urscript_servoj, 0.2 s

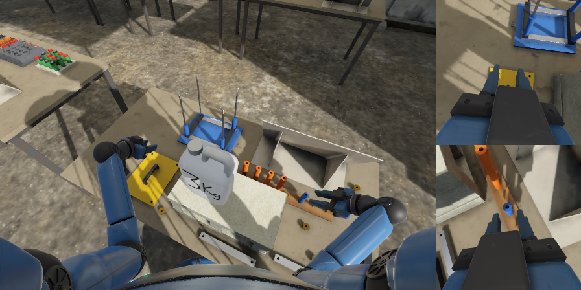R joints 54 -2 109 43 -110 -89, 376 -377 99, 44 50 -75, 75 -66 0, 38. L joints 21 7 105 30 -78 -47, 590 292 148, 64 -28 -71, -46 -89 -7, 38. Torso joints 634. Base. Head 0 54. Camera 103 0 830, 58 0 -81, 0 -100 0
servoj([0.9395, -0.0419, 1.8958, 0.7583, -1.9260, -1.5457]) # right
rq_move(152) # right
servoj([0.3604, 0.1288, 1.8253, 0.5201, -1.3699, -0.8160]) # left
rq_move(152) # left
set_torso([0.634])
set_base([0.000, 0.000, 0.0000])
set_head([0.0009, 0.9481])

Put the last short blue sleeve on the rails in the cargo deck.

servoj([0.9192, -0.0487, 1.8785, 0.7517, -1.8949, -1.5479]) # right
